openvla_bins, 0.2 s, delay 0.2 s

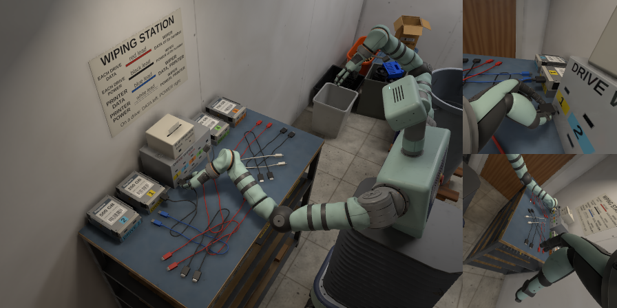R 482 -310 1558, -9 58 81, -85 38 -36, 81, tips 13 -10 103, 18 89 104, 3 90 105. L -182 108 1424, -70 15 70, 42 -71 57, 8, tips 14 -26 104, 15 -54 106, 6 -38 53. Base. Camera 1132, 0 -70 -71

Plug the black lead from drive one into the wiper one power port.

128 128 128 128 128 128 255 128 128 128 128 128 128 128 128 128 129 128 128 128 128 128 0 128 130 129 127 125 129 128 128 128 128 128 128
